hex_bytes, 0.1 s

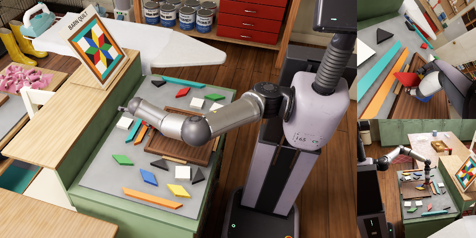R -108 924 883, 0 100 0, 51 0 86, 21, tips 13 16 104, 12 62 105, 5 38 53, -9 36 47. Base. Camera 1846, 0 71 70, 100 0 0

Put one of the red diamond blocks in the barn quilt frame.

7AD8807FF7FF7FF96AECB800800800800800800800800800800800800800800800
